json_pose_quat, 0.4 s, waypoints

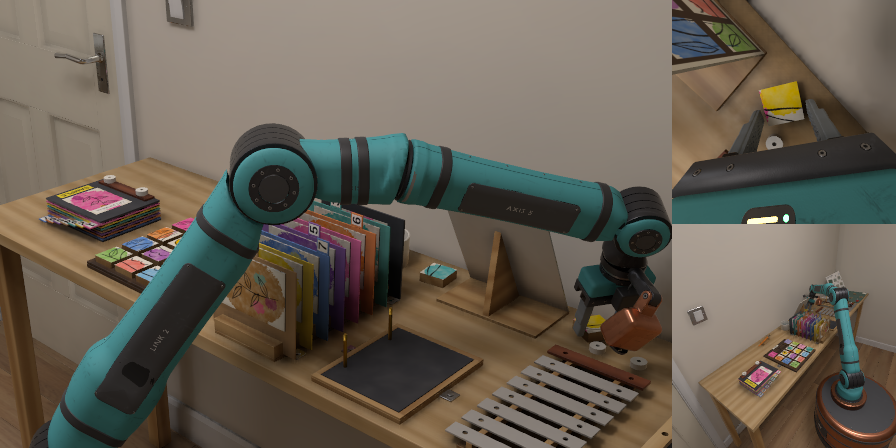R 620 -663 24, 21 23 -95, 73 -68 0, 60. Camera -798 -1003 817, 79 47 -40, 51 -86 0
{"arm": {"position": [0.620, -0.663, 0.024], "rotation": [0.063, -0.906, -0.393, -0.145], "gripper": 0.060}}

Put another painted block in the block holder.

{"arm": {"position": [0.620, -0.663, 0.031], "gripper": 0.039}}
